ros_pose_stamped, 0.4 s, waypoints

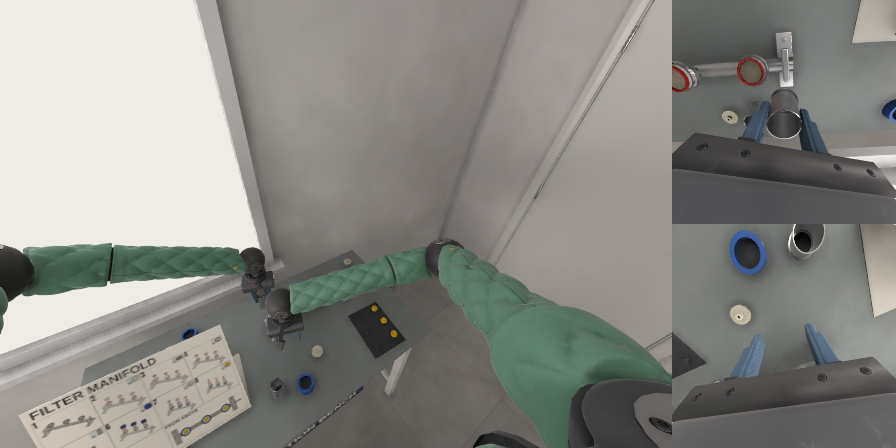R 578 27 924, 1 0 -100, 0 100 0, 57. L 753 107 954, 1 0 -100, 1 100 0, 39. Base. Camera 153 -23 1709, 78 -22 -59, -27 -96 0
right_pose: {position: {x: 0.5785, y: 0.0274, z: 0.9245}, orientation: {x: 0.002, y: 1.000, z: 0.002, w: 0.003}}
right_gripper: {position: 0.0573}
left_pose: {position: {x: 0.7529, y: 0.1067, z: 0.9539}, orientation: {x: 0.005, y: 1.000, z: 0.000, w: 0.003}}
left_gripper: {position: 0.0392}
base: {forward: 0.0000, left: 0.0000, turn_left: 0.000}

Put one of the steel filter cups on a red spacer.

right_pose: {position: {x: 0.4947, y: 0.0712, z: 0.9111}, orientation: {x: 0.004, y: 1.000, z: -0.001, w: 0.001}}
left_pose: {position: {x: 0.7234, y: 0.0549, z: 0.9799}, orientation: {x: 0.004, y: 1.000, z: 0.002, w: 0.000}}
left_gripper: {position: 0.0002}
